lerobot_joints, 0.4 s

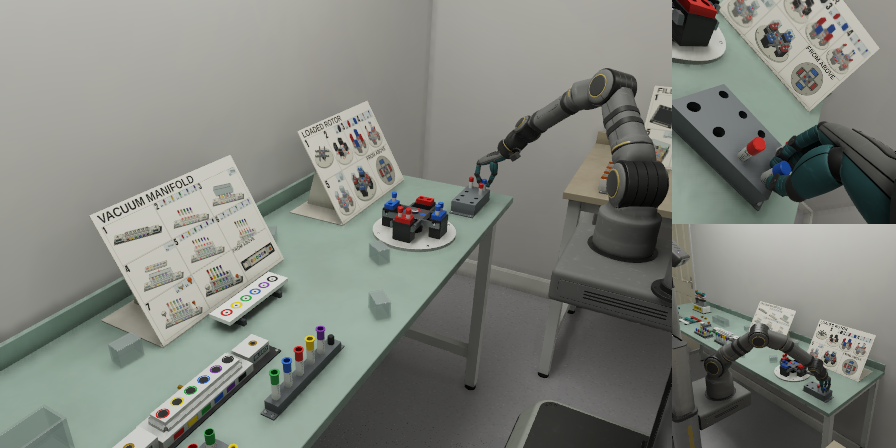R joints 62 45 23 88 26 27 -70, 491 -313 862, 1 0 -100, 100 1 1, 5, tips 13 30 105, 20 50 105, 5 47 105. Torso joints 531. Base. Camera 2 1340 1523, 48 -76 -43, -85 -53 -1
{"j1.pos": 62.4, "j2.pos": 44.6, "j3.pos": 23.3, "j4.pos": 88.0, "j5.pos": 26.1, "j6.pos": 26.5, "j7.pos": -70.5, "grip.pos": 7, "thumb_x.pos": 12.7, "thumb_y.pos": 30.4, "thumb_z.pos": 104.6, "index_x.pos": 20.1, "index_y.pos": 49.7, "index_z.pos": 105.5, "middle_x.pos": 5.2, "middle_y.pos": 46.8, "middle_z.pos": 105.4, "t1.pos": 531.0, "forward.pos": 0.0, "left.pos": 0.0, "turn_left.pos": 0.0}

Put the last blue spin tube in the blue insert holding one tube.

{"j1.pos": 60.3, "j2.pos": 37.0, "j3.pos": 21.5, "j4.pos": 87.6, "j5.pos": 25.0, "j6.pos": 32.7, "j7.pos": -64.5, "grip.pos": 0, "thumb_x.pos": 13.2, "thumb_y.pos": 36.0, "thumb_z.pos": 102.9, "index_x.pos": 19.6, "index_y.pos": 47.3, "index_z.pos": 104.6, "middle_x.pos": 5.1, "middle_y.pos": 44.6, "middle_z.pos": 105.0, "t1.pos": 531.0, "forward.pos": 0.0, "left.pos": -0.2, "turn_left.pos": 0.0}
